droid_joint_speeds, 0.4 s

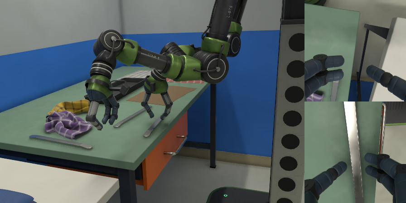R joints -67 23 73 -36 -78 -114, 358 272 836, 0 0 -100, -100 -5 0, 28, tips 0 -22 144, 12 23 146, -12 23 146. L joints 42 10 103 -30 -85 -135, 401 582 900, 0 0 -100, -4 100 0, 31, tips 0 24 129, 12 -24 131, -12 -24 131. Torso joints 648. Base. Camera -39 1265 1204, 37 -89 -28, -93 -37 -5

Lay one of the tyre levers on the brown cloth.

[0.00, 0.00, -0.06, -0.01, 0.05, 0.03, 0.75, 0.000, 0.000, 0.000, 0.000, 0.000, 0.000, 0.000, 0.000, 0.000, 0.00, 0.00, 0.00, 0.00, 0.00, 0.00, 0.75, 0.000, 0.000, 0.000, 0.000, 0.000, 0.000, 0.000, 0.000, 0.000, 0.000, 0.000, 0.000, 0.000]
